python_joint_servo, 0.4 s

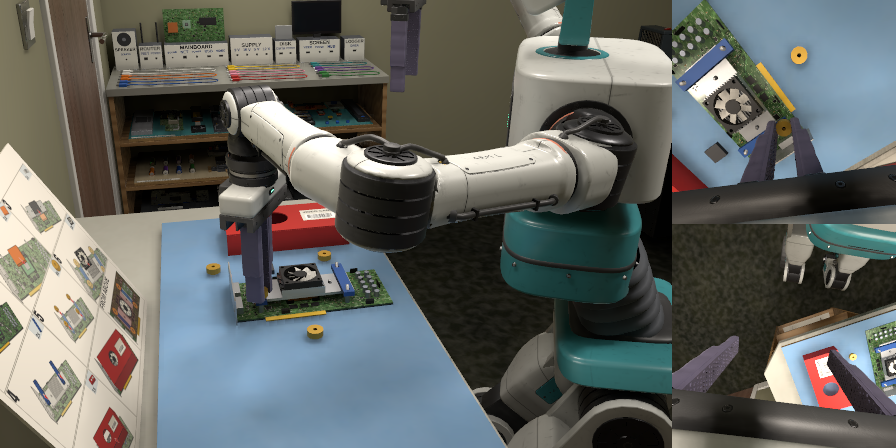R joints 145 38 -106 106 -44 98 -115, 339 -155 1126, 0 0 -100, 0 100 0, 128. L joints 99 54 -94 102 -84 92 -132, 463 270 906, 0 0 -100, 1 100 0, 20. Torso joints 297. Base. Camera 137 1061 1393, 24 -88 -41, -97 -26 0
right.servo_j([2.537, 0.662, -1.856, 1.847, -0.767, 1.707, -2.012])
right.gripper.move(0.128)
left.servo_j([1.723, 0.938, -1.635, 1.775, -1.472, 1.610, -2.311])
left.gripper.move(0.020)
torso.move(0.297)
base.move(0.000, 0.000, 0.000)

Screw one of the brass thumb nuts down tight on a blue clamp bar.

right.servo_j([2.537, 0.662, -1.856, 1.848, -0.767, 1.707, -2.011])
left.servo_j([1.701, 0.941, -1.605, 1.780, -1.482, 1.623, -2.807])
left.gripper.move(0.032)
